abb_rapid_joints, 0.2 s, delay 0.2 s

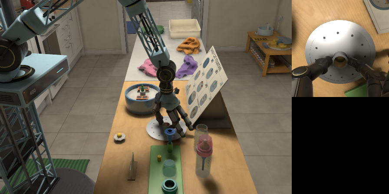R joints -24 52 -7 106 14 24 32, 660 201 33, -1 -1 -100, 91 -42 -1, 35, tips 0 -31 175, 30 118 162, 0 27 177, -30 114 166. Torso joints 587. Base. Camera 877 -820 804, -25 82 -51, 96 27 -5
MoveAbsJ [-24.2,52.4,-7.2,105.6,13.9,23.5,31.6], vmax, fine, tool0;
g_MoveTo 34.9;
Set_thumb [0.0,-31.0,175.3];
Set_index [30.3,117.7,162.4];
Set_middle [0.0,27.1,177.3];
Set_ring [-30.3,113.7,166.2];
Set_torso [587.3];
Set_base [0.0,0.0,0.0];

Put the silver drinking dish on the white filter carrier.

MoveAbsJ [-24.5,49.7,-7.5,106.3,12.9,25.5,31.0], vmax, fine, tool0;
g_MoveTo 19.7;
Set_thumb [0.0,-13.8,170.3];
Set_index [30.3,104.9,170.8];
Set_middle [0.0,1.2,168.3];
Set_ring [-30.3,104.8,172.2];
